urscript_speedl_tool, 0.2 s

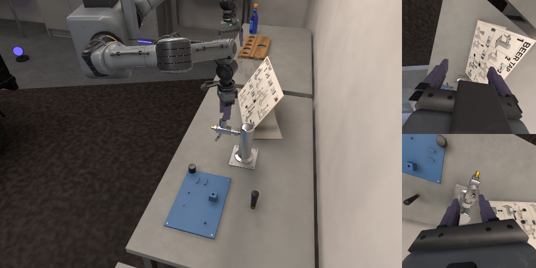R 95 702 969, 0 100 0, -22 0 98, 44. L 155 590 1427, 11 99 -11, 99 -11 2, 94. Base. Camera 942, -1 64 76, 100 1 0

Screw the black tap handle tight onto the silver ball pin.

speedl(in_tool([-0.027, -0.228, -0.022, 0.01, 0.03, -0.96]), a=5) # right
rq_move(135) # right
speedl(in_tool([0.000, 0.000, 0.000, 0.00, 0.00, 0.00]), a=5) # left
rq_move(0) # left
set_base([0.000, 0.000, 0.00])
